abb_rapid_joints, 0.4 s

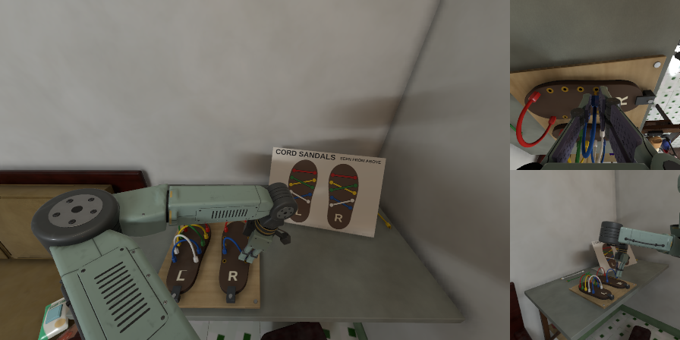R joints -61 106 94 130 89 95 25, 599 54 68, 3 34 -94, -100 6 -1, 12. Torso joints 618. Base. Camera 245 6 609, 84 6 -54, 7 -100 0
MoveAbsJ [-60.6,105.7,93.5,130.3,89.2,95.1,24.8], vmax, fine, tool0;
g_MoveTo 11.8;
Set_torso [618.3];
Set_base [0.0,0.0,0.0];

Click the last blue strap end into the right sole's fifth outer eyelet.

MoveAbsJ [-60.8,105.0,94.8,130.9,90.9,94.2,24.1], vmax, fine, tool0;
g_MoveTo 0.0;
Set_base [-0.2,0.0,0.0];
